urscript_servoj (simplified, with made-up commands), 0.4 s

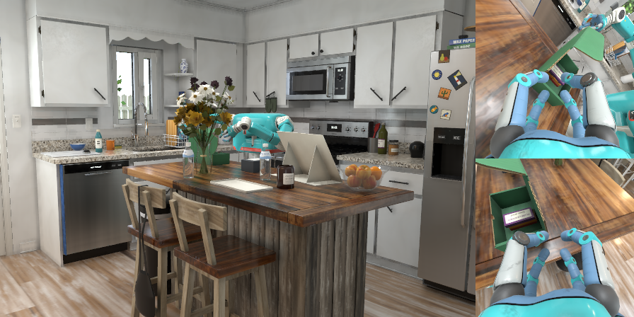R joints 70 86 -71 99 -37 42 -104, 523 -289 1112, 37 74 -55, 46 -67 -59, 30, tips 0 -22 123, 22 0 123, 0 22 123, -22 0 123. L joints 53 44 -23 88 -72 72 -46, 532 130 1137, 9 -89 -44, 2 -44 90, 30, tips 0 22 123, 22 0 123, 0 -22 123, -22 0 123. Torso joints 489. Base. Camera 2506 2228 1340, -70 -70 -12, -70 71 0
right: servoj([1.2244, 1.4974, -1.2355, 1.7277, -0.6388, 0.7249, -1.8083])
right: rq_move(195)
right: set_thumb([0.000, -0.022, 0.123])
right: set_index([0.022, 0.000, 0.123])
right: set_middle([0.000, 0.022, 0.123])
right: set_ring([-0.022, 0.000, 0.123])
left: servoj([0.9294, 0.7634, -0.4092, 1.5300, -1.2512, 1.2540, -0.8099])
left: rq_move(194)
left: set_thumb([0.000, 0.022, 0.123])
left: set_index([0.022, 0.000, 0.123])
left: set_middle([0.000, -0.022, 0.123])
left: set_ring([-0.022, 0.000, 0.123])
set_torso([0.489])
set_base([0.000, 0.000, 0.0000])

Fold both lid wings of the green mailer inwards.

right: set_thumb([0.000, -0.022, 0.124])
right: set_middle([0.000, 0.022, 0.124])
left: servoj([0.9140, 0.7978, -0.4362, 1.6194, -1.4415, 1.1868, -1.1511])
left: rq_move(193)
set_base([0.000, 0.000, -0.0002])
